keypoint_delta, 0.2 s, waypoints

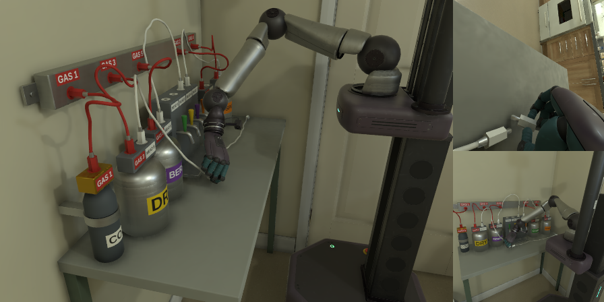R -54 488 865, -44 89 -14, 52 12 -85, 4, tips 18 32 105, 18 59 107, 6 43 72, -10 40 65, -21 39 58. Base. Camera 508, 0 41 91, 100 0 0

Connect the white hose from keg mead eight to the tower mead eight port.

R505465503505502495500500502t501510497i502489495m500500496r500500496l501501497 B500501500
